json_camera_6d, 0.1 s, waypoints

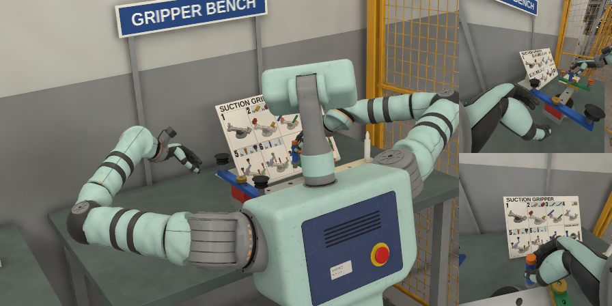R 200 -14 1847, -62 74 26, 3 -31 95, 11, tips 12 28 104, 18 52 105, 3 51 105. L -87 35 1649, 78 59 21, 0 33 -94, 42, tips 13 -12 104, 18 -66 105, 4 -67 105. Base. Camera 845, -7 -93 -36
{"right": {"position": [0.200, -0.014, 1.847], "rotation": [-0.787, -0.594, -0.169, 0.031, -0.311, 0.950], "gripper": 0.011, "thumb": [0.012, 0.028, 0.104], "index": [0.018, 0.052, 0.105], "middle": [0.003, 0.051, 0.105]}, "left": {"position": [-0.087, 0.035, 1.649], "rotation": [0.624, -0.738, -0.259, 0.002, 0.333, -0.943], "gripper": 0.042, "thumb": [0.013, -0.012, 0.104], "index": [0.018, -0.066, 0.105], "middle": [0.004, -0.067, 0.105]}, "base": [0.000, 0.000, 0.000]}

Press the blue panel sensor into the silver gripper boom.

{"right": {"position": [0.190, 0.006, 1.841], "rotation": [-0.789, -0.598, -0.142, 0.041, -0.282, 0.959], "gripper": 0.000, "thumb": [0.015, 0.045, 0.098], "index": [0.018, 0.042, 0.101], "middle": [0.004, 0.045, 0.102]}, "left": {"position": [-0.087, 0.035, 1.650], "rotation": [0.631, -0.729, -0.265, -0.006, 0.337, -0.942], "gripper": 0.042, "thumb": [0.013, -0.012, 0.104], "index": [0.018, -0.066, 0.105], "middle": [0.004, -0.067, 0.105]}, "base": [0.000, 0.001, -0.001]}
